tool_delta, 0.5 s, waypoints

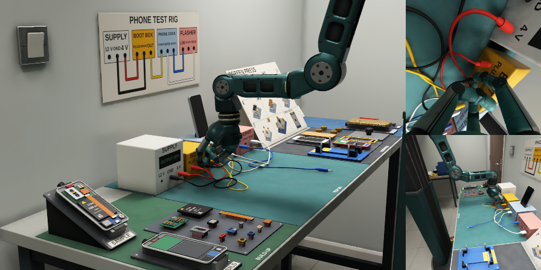R 4 415 1481, -45 82 36, -63 -58 52, 19, tips 0 29 107, 7 4 153, -15 8 155. Base. Camera 454, 0 22 98, 100 1 0

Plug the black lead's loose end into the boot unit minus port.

R501501500499500499485t500500500i488493492m517490491 B500500500
